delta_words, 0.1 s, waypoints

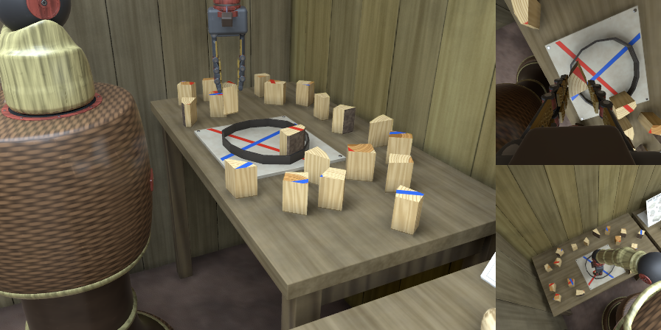R -50 329 1132, 0 100 0, 100 0 8, 38. Base. Camera 497, -1 44 90, 100 1 0

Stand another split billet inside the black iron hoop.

R down 9 near 2 close 4 B501500500
